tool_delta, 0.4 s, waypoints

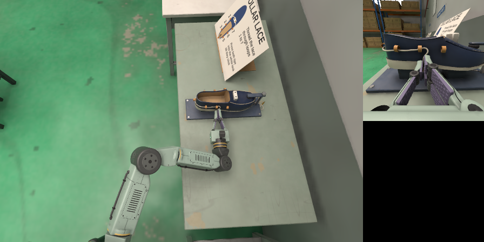R 180 943 400, -1 0 100, 100 0 1, 2. Base. Camera 1024, 0 93 36, 100 0 0

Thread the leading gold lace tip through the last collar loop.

R500500503500500500498
